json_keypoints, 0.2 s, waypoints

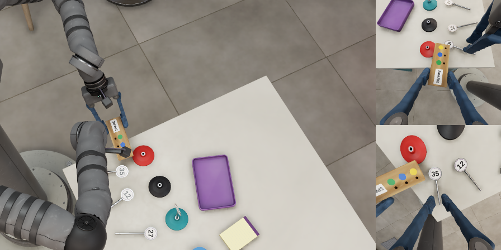R 357 -67 51, 0 0 -100, 11 -99 0, 18. L 399 67 69, 27 -40 -87, -93 -34 -14, 47. Camera 554 -612 1649, 4 40 -92, 100 1 5
{"right": {"points": [356.8, -67.5, 170.6, 354.6, -48.2, 50.6, 358.7, -86.4, 50.6]}, "left": {"points": [366.5, 115.3, 174.3, 368.3, 55.9, 64.8, 430.4, 78.3, 74.0]}}

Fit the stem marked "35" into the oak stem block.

{"right": {"points": [360.4, -67.3, 134.2, 359.0, -48.1, 14.2, 362.2, -86.3, 14.2]}, "left": {"points": [384.8, 89.1, 152.9, 389.4, 31.6, 43.9, 443.0, 49.4, 51.7]}}
